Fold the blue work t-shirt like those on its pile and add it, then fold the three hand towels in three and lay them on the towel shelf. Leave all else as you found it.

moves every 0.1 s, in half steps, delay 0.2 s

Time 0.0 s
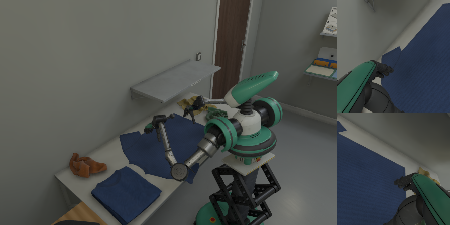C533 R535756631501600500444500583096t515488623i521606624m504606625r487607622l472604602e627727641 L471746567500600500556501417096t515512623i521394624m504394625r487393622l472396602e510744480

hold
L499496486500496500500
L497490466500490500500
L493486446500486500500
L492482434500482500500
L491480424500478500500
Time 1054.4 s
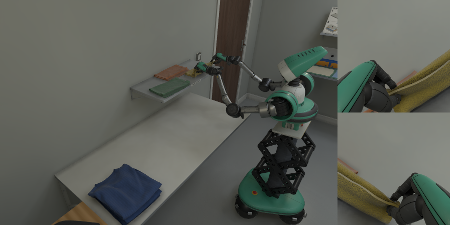C533 R592690759435565541445424534000t514535623i517554626m507545563r489543556l478542551e703728715 L553690712449565556544576452000t514467623i517449626m507455563r490457556l478458551e610724604

R509518493496500496500 L507518493496500496500
R507516493498500496500 L507516493496500496500
R506512495500498496500 L508512495
R506512495 L506510495498500498500
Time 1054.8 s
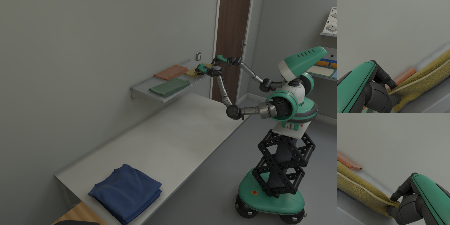C533 R594694757438568539443426536000t514534624i517553626m507545563r489543556l478542551e706730715 L555694710450568554546574450001t514467624i517449626m507455563r490457556l478458551e610726603

R504508498498500498500
hold
hold
hold
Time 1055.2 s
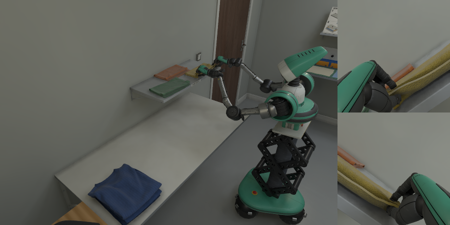C533 R595696756439569538441428536000t514534624i517553626m507545563r489543556l478542551e707731715 L556696709451569553547572449001t514468624i517449626m507455563r490457556l478458551e610727602

hold
R506500495 L506502495
R509502491 L509504491
R511504491 L511506489
R511504491 L509504491
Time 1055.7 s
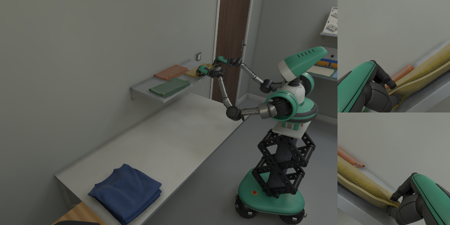C533 R596697755439569538441428537000t514534624i517553626m507545563r489543556l478542551e707732715 L557697709451569553547572449001t514468624i517449626m507455563r490457556l478458551e610728601

R508504495 L505504493
L502502498
hold
R500500500
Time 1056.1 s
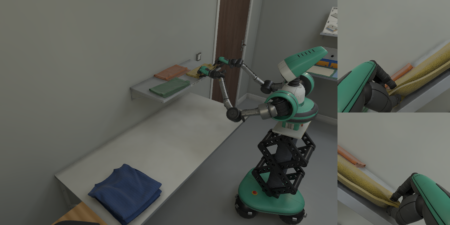C533 R598697754439569538441428537000t514534624i517553626m507545563r489543556l478542551e708733715 L559697707451569553546572449001t514468624i517449626m507455563r490457556l478458551e610729600

hold
Li506530484
Rt503517494i504480491m500500502r500500502l500499501 Lt503483494i504518491m500500502r500501502l500501501
R500498500t501498499i500504498m500499507r500499504l501498505 L500498500t501501499i500494499m500501506r500501504l501502505
R502496500t501484501i499521500m500499509r501497507l501497506 Lt501514501i499477500m500503509r500502508l500501506
Rt501482501i499523499m500501505r500498507l501498506 L502496498t501517501i499475499m500502506r500501505l501502507
R502494500t500483501i499523499m500501503r500499505 L502496498t501517501i499477499m500500502
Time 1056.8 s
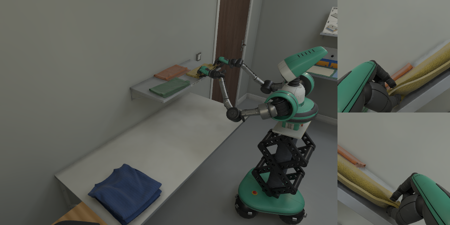C533 R598697754439570538441428537007t515530624i516560625m507544569r490541560l478540555e708733715 L559697707451569553547572449006t515470623i516441625m507457569r490459560l478460555e610729600

Rt500485500i500508499m500500502r500500502 L502498498t500516501i499492500m499499503r500500502
R500500498t500487500i500501500m500499503r500500502l500500502 L500500500t500515500i500500501l500500501
R498500500t500488500i500497500 L500500502t500515501r500500502
R498500500t500488500 Li500502500r500500502
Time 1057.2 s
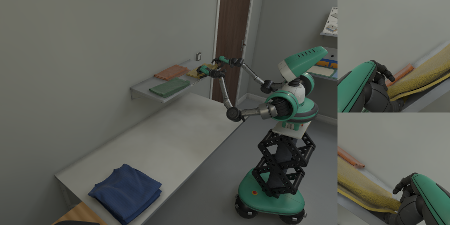C533 R598696754439569538441428537027t515520624i515580625m507544573r490540565l479539558e708733715 L559696707451569553546572449025t515479624i515420625m506457572r490459564l479461559e610729600

R500500500i500499500 L500502500t500513501
Rt500491501 L500502500
R500500498 L500502500
Rt499493501 L500502500
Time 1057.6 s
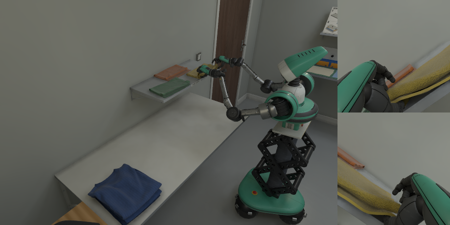C533 R598695754439569538441428537030t516515623i515577625m507544574r490540566l478539560e708732716 L559695707451569553546572449028t515483624i515423626m506457574r490459566l479461559e610728600

L500502500
R500502500t499495501
hold
Rt499496501 Lt499508501
hold
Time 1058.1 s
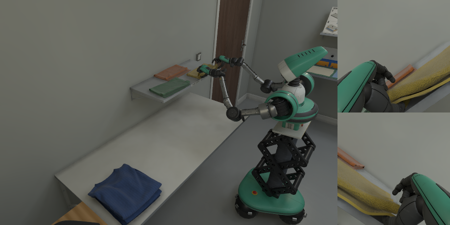C533 R598694754439569538441428537031t515514625i515577625m507544574r490540566l478539560e708732716 L559694707451569553546572449030t515485625i515423626m506457574r490459566l479461559e610728600

R500504500t499497500 L500504500
R504506496 L504506496t499507500
R511506491t499498500 L509506491
R517506486 L515508487
R520504482 L520506482t500507500
R522502480t500498499 L524506480t500507500
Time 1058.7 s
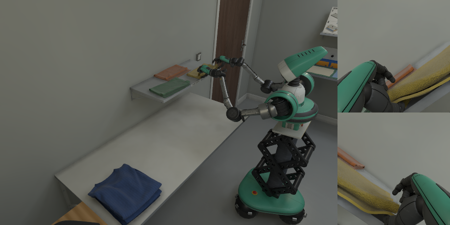C533 R600695753439569538441428537029t515516625i515577625m507544574r490540566l478539560e710733716 L561695706451569553546572449029t515484625i515423626m506457574r490459566l479461559e610729599

R524500478t501503499 L526500480500500498500t500501500
R528496475500500498500 L528496477t500495500e496504480
R530494475 L530492475498502498500t500493500
R526488480498500496500 L526490478
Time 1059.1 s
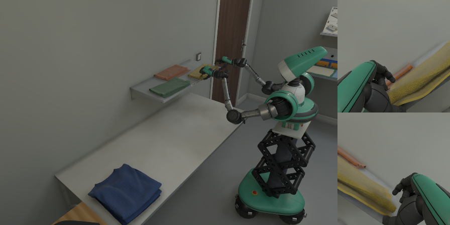C533 R604695749439569538441428537031t514514624i515577625m507544574r490540566l478539560e712736716 L565696702451569553547572449036t515491625i515423626m506457574r490459566l479461559e610732596

R519486484 L521486484498500498500
R513478489 L513480491
R509474491500500498500 L509474493498500498500
R506474495 L508472495498500498500
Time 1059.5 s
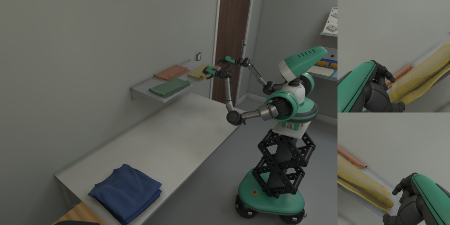C533 R609693745440571537440429537029t515516624i515577625m507544574r490540566l478539560e714736716 L570694698452570553547571448029t515484625i515423626m506457574r490459566l479461559e609731593

R504476496498500498500 L506476495498500498500
R502486498 L502486498
hold
hold
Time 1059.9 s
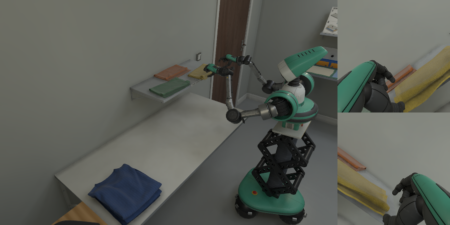C533 R611689743441572537439430538029t515516624i515577625m507544574r490540566l478539560e712734717 L572689696453572552548570447029t515484625i515423626m506457574r490459566l479461559e608729595

hold
R496496502t500502500i500498500 L496496502t500497500i500503500
R490492505t500508500i500492500 L493492507t500492500i500509500
R485490507t500511500i500489500 L491488509t500488500i500512500
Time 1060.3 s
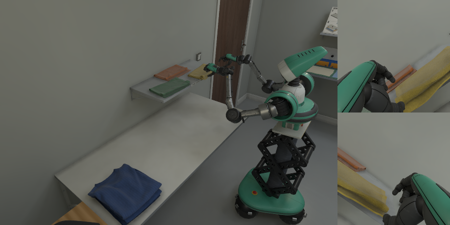C533 R611688743441572537439431538029t515516624i515577625m507544574r490540566l478539560e712733717 L572688696453572551548569447029t515484625i515423626m506457574r490459566l479461559e608728595

R481488508t500511500i500489500 L489488509t500488500i500513500
R479488508500500498500t500510500i500489500 L485488511498500498500t500488500i501512500
R479488510t500510500i501491500 L485488511t500496499i500505499
R477490512t500505500i500495500 L485492513t501487496i502513496m500500498r500500498l500499498
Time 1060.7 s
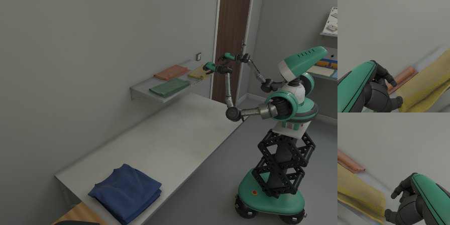C533 R607686745441572537439431538012t515527624i515565625m507544574r490540566l478539560e709731717 L570686698453572551548569447010t515471625i515436626m506457574r490459566l479461559e608726597

R475494512t500503500i500497500 L483494514t500496500i500502500m500500501r499500500l501500500
R471498513498500498500i500498500 L481496516t501493498i501507498m501500500
R467500513t501510497i502489497m500500498r500500498l501501498 L481498516500500500500t501487495i502513495m500500498r500500498l500500498
R465500513t500501500i500498500m499500500r500500499l501500500 L480502518t500501500i500499500m500499500r500500501l500500501
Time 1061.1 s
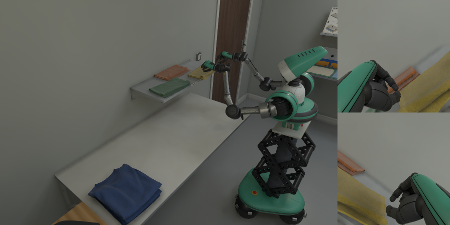C533 R601684748442573536438432539002t515534624i516558625m507544574r490540566l478539560e704726716 L565684702454573551549568446000t515462624i516445624m506457574r490460565l479461559e608723601

R465502513t501509497i502491497m500500499r500500498l501500499 L480504518t500500501i500499501m500500498r500500498l500499498
R465504515t499497501i499505501m500500501r500500501l500500501 L478504518t499504502i499494502m500500502r500500502l500500502
R463506515 L478504518498500500500t500499500i500501500m500500501r500500501l500500501
R463506515 L478506518t500503501i499497501m500500502
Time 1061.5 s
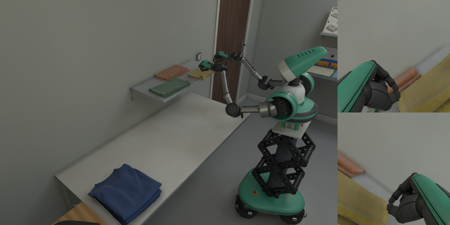C533 R595685750443574536437433539000t516540623i517552624m506544573r490540565l479539559e701723715 L562685705454573551549568446000t515461623i517446624m506456572r490460564l479461558e608721603

R465506515500500500500 L480508518
R467508515e490474501 L479508516
R471508515500500500500e497470506 L481508516500500498500
R476510518e496476504 L483510514
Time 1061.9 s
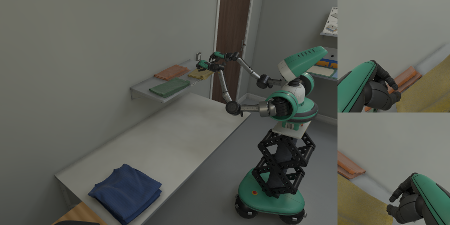C533 R587686754443574535437433539000t515536624i516557625m506544574r490540566l479539560e697719713 L557686709455574550549567445000t515463624i516443625m506457574r490460566l478461560e609719605

R479512516500500500500 L485512513
R481518514 L485516511
R481520514 L487518511
R485524511 L489524509
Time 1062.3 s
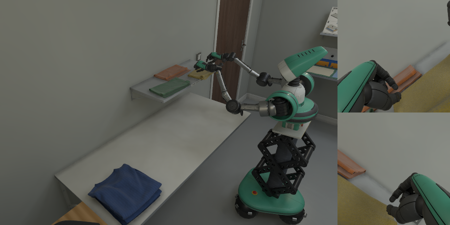C533 R582689757443574535437433539000t515536624i516557625m506544574r490540566l479539560e695714714 L553689712455575549550567445000t515464624i516443625m506456574r490460566l478461560e609718608

R489524509 L491524507
R493522507 L492522505
R494520505 L496520504
R498518502 L498520502
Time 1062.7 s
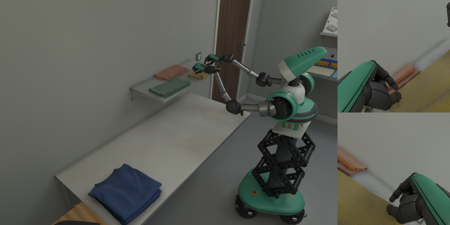C533 R579694760443574536437433539000t515536624i516557625m506544574r490540566l479539560e694714712 L551694714455574550550567445000t515464624i516443625m506456574r490460566l478461560e610719608

R498516502 L500516500
R500510502 L500508500
hold
Rt501497501 L498504502
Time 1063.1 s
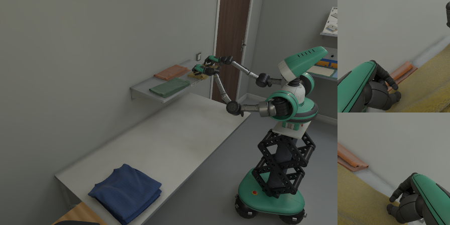C533 R578697760443574536437433539000t515538623i516557625m506544574r490540566l479539560e694715712 L551697714455574550550567445000t515462624i516443625m506456574r490460566l478461560e611720608

Rt501496502
Lt500503500
Rt500495502 Lt499503501
Lt499504501
Rt500494501
Lt500504501
Rt500493501 Lt500505501
Rt500493502
R498504500
Rt500493502 L496502502t500505501
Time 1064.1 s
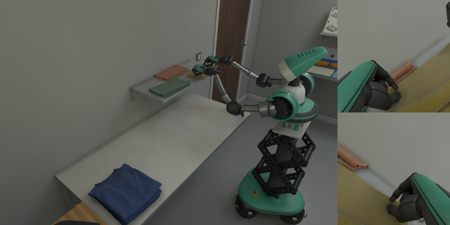C533 R578697760443574536437433539000t515538624i516557625m506544574r490540566l479539560e694716712 L551697714455574550550567445000t515462624i516443625m506456574r490460566l478461560e611721608

R496504502 L494502505
R494506505t501492502 L493502507t499505501
R493506507 L489504511
R491506509 L485504513t499504501
R489508509 L483504516
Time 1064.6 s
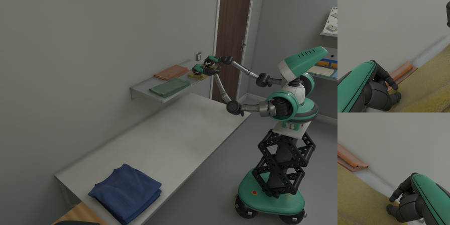C533 R578696760443574536437433539000t515536625i516557625m506544574r490540566l479539560e694715712 L550697715455574550550567445000t515464624i516443625m506456574r490460566l478461560e611720609

R489508509 L481504516
R489508509 L481504516
R489508509t499494501 L481504516
R489508509 L481506518t500503501
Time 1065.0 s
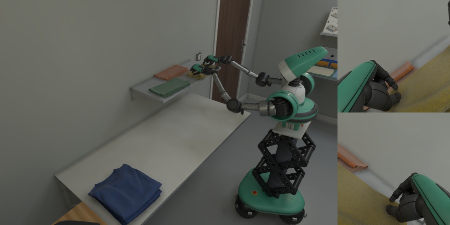C533 R576696762443574536437433539000t516536625i516557625m506544574r490540566l479539560e692713711 L547697717455574550550567445000t515464624i516443625m506456574r490460566l478461560e611717611

R491510509 L483504516
R491508509 L483504516
R491508509 L485504513
R491508507t499494501 L487504511
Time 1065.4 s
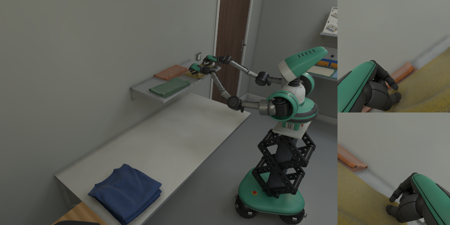C533 R575696763443574536437433539000t515536625i516557625m506544574r490540566l479539560e691711710 L544697720455574550550567445000t515464624i516443625m506456574r490460566l478461560e612714614

R493510507 L491506509t501503501
L493504507
Rt499495501
hold
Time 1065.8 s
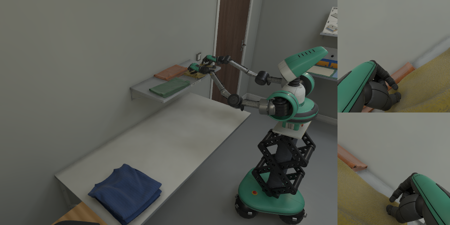C533 R574696764443574536437433539000t515536624i516557625m506544574r490540566l479539560e690709709 L542697722455574550550567445000t515464624i516443625m506456574r490460566l478461560e613711616

Lt500503501
R498504504 L498502502
R498496502 L498494502
R500486502 L498484500
R502478500 L502476500
R506470497 L506470495
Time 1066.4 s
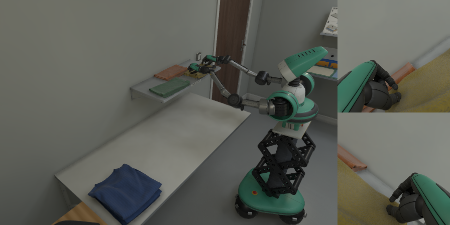C533 R574696764443574536437433539000t515536624i516557625m506544574r490540566l479539560e690709709 L542696722455574550550567445000t515464625i516443625m506456574r490460566l478461560e613710617

R511466491t501500500 L511464493t500499499
R517462486t501504499 L515462487t500497499
R522466482 L520466482
R526470478t500504499 L524472480e488506479
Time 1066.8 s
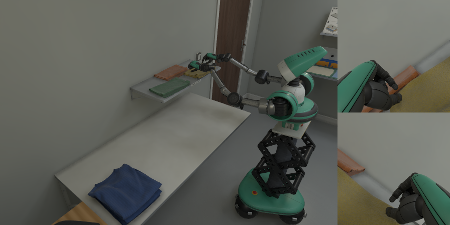C533 R575691763443574536437433539004t514531625i516557625m506544574r490540566l479539560e690707710 L543691722455575550550567445002t515466625i516443625m506456574r490460566l478461560e613708617

R530478477 L526478476
R534484477t500501500 L530482473500500502500
R538486475 L533486469
R544488472500500502500 L537488467502500500500
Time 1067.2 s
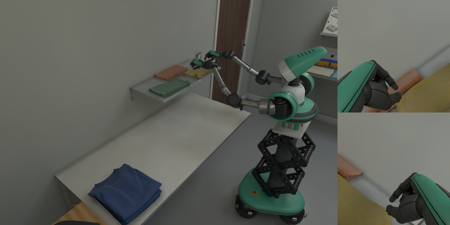C533 R580685759443574536437433539000t515536624i516557625m506544574r490540566l479539560e693710712 L548685718455574550550567445000t515464625i516443625m506456574r490460566l478461560e611709613

R546488472 L539490466502500500500
R548492474e532524519 L539494464
R546494474500500500500 L537496467
R544498474 L537498469500500500500
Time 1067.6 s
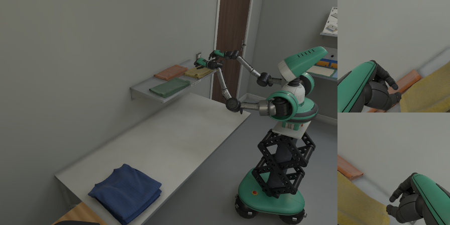C533 R588682753442573536438432539000t515536624i516557625m506544574r490540566l479539560e698716715 L555682711454573551549568446000t515464625i516443625m506456574r490460566l478461560e609715608

R542498474 L536500471
R542500476500500500500 L534500471
R540502476 L534500473500500502500
R538500479502500502500 L532502475
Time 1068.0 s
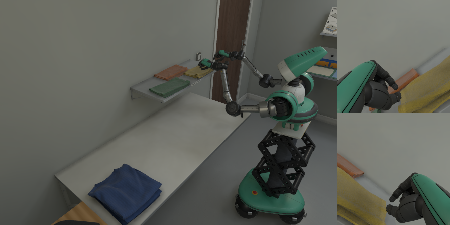C533 R598681748442573536438432539000t515536624i516557625m506544574r490540566l479539560e704721718 L563682704454573551549569446000t515464625i516443625m506456574r490460566l478461560e608720603

R534502481 L530502475
R533502483 L526502478
R531502483 L524502480
R527504486 L522504482
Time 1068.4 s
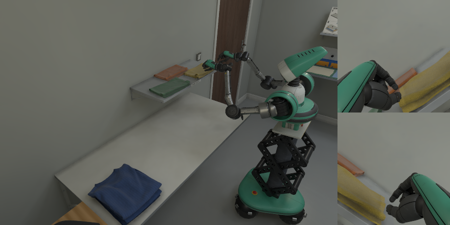C533 R607682743441572537439431538000t515536624i516557625m506544574r490540566l479539560e710726720 L570682698453572551548569447000t515464625i516443625m506456574r490460566l478461560e607724598

R521504486 L519502484e499506484
R517502490 L513502489500500500500e497502486
R510500495
hold
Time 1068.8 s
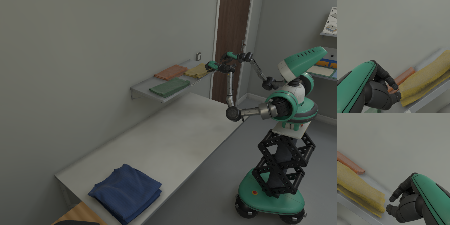C533 R611683740441572537439431538000t515536624i516557625m506544574r490540566l479539560e713728720 L574683695453572551548569447000t515464625i516443625m506456574r490460566l478461560e607725596

hold
hold
R506500497t500495500i499505500 L503500494t500504500i500495500
R509502493t500489500i499511500 L507502489t500510500i499490500
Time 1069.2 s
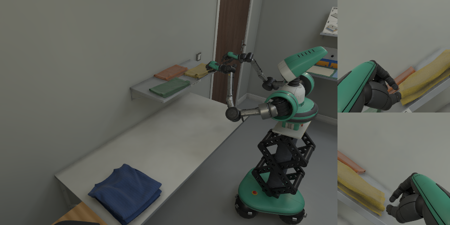C533 R613683740441572537439431538000t515536624i516557625m506544574r490540566l479539560e713728720 L575683694453572551549569447000t515464625i516443625m506456574r490460566l478461560e607725595

R515504493t500485500i499516500 L511504485t500515500i499485500
R517506490t500483500i499518500 L511504483t500518500i499483500
R519506490t500482500i500518500 L510506481t500518500i500482500
R521506490t500482500i500517500 L512508479t500518500i500482500
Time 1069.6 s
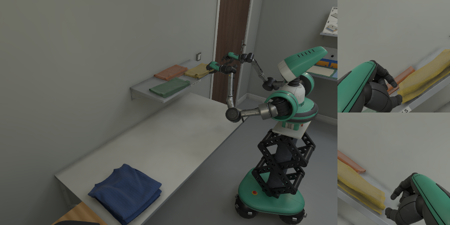C533 R615684738441572537439431538018t515524625i515570625m506544574r490540566l479539560e715730721 L576684692453572551548569447016t515475625i515431625m506456574r490460566l478461560e607727593

R523506490t500481500i500517500 L514508477t500518500i500482500
R525508488t500482500i500517500 L516506475t500518500i500482500
R525508488t500483498i500516498 L516508475t500518498i500484498
R525508488500500500500 L516508475
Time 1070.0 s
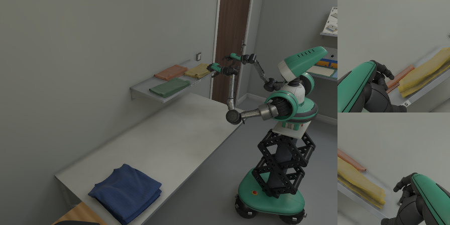C533 R619685737441572537439431538047t515505625i515590625m506544574r490540566l479539560e718731721 L578685688453572551548569447046t515495625i515411626m506456574r490460566l478461560e607729591

R525506488 L514508477i500496499
R525508488 L514508477
R525508488e524506504 L514506477
R523506488 L514506477
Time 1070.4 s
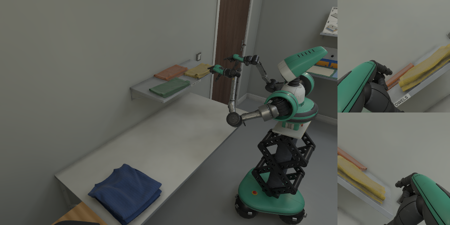C533 R624687734441572537439430538070t515488623i515603625m506544574r490540566l479539560e721734721 L581687683453572551548570447070t515512623i515397625m506456574r490460566l478461560e607731586

R521506490 L512506481
R517506492 L511508483
R513504493 L509504485
R511502493 L507502487
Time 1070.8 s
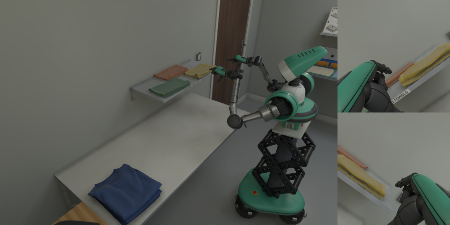C533 R629688732441572537439430538071t515488623i515603625m506544574r490540566l479539560e727736722 L584689678453572551548569447072t515513623i515395624m506456574r490460566l478461560e608733582

L503502494
R504500500
hold
hold
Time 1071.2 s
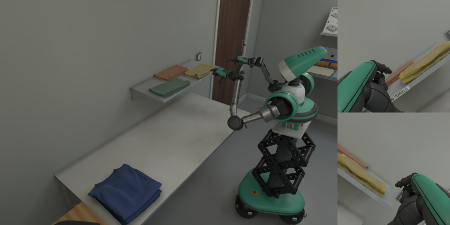C533 R631689730441572537439431538071t515488623i515603625m506544574r490540566l479539560e728736722 L585689676453572551548569447072t515513623i515395624m506456574r490460566l478461560e608734580

hold
hold
hold
hold
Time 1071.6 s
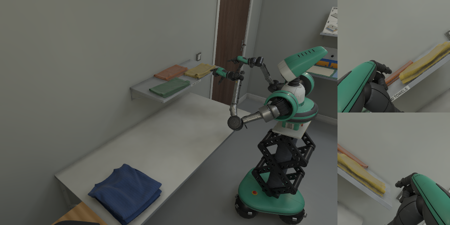C533 R631689731441572537439431538071t515488623i515603625m506544574r490540566l479539560e728736722 L585689676453572551549569447072t515513623i515395624m506456574r490460566l478461560e608734581

hold
hold
hold
hold
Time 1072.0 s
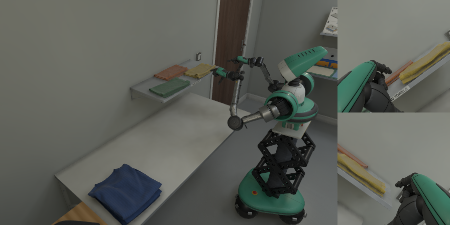C533 R631689731441572537439431538071t515488623i515603625m506544574r490540566l479539560e728736722 L586689676453572551549569447072t515513623i515395624m506456574r490460566l478461560e608734581

hold
hold
hold
hold
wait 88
done
